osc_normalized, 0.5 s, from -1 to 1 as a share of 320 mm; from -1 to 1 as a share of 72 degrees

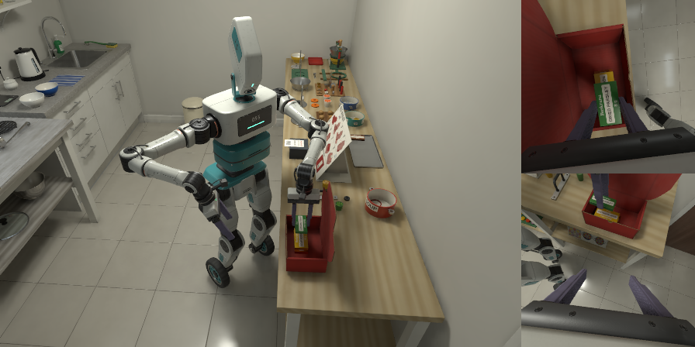R 406 -367 188, 23 35 -91, 83 -55 0, 100. L 528 -78 106, 6 -7 -100, -70 -71 1, 51. Base. Camera 1192 -901 1166, -59 53 -61, 67 75 0

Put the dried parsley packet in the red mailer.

[0.000, 0.000, 0.000, 0.000, 0.000, 0.000, -0.57, 0.038, -0.033, -0.163, 0.003, 0.004, -0.004, -0.03, 0.000, 0.000, 0.000]
